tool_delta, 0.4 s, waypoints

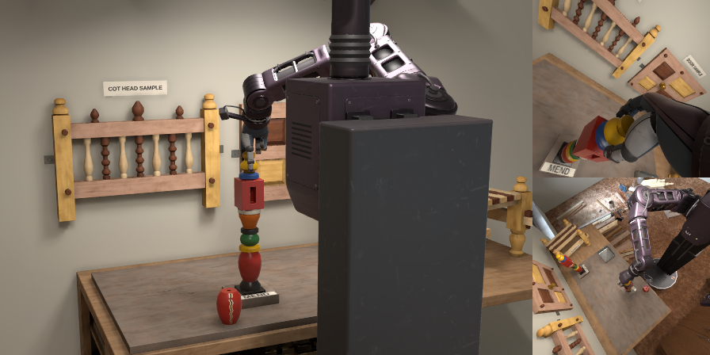R -42 276 1624, 0 100 0, -13 1 99, 46, tips 12 10 105, 20 68 105, 5 69 105, -9 36 47, -18 35 43. Base. Camera 631, 0 19 98, 100 0 0

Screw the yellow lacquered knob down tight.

R502501499499500400501t500499500r501496506l501498506 B500500500
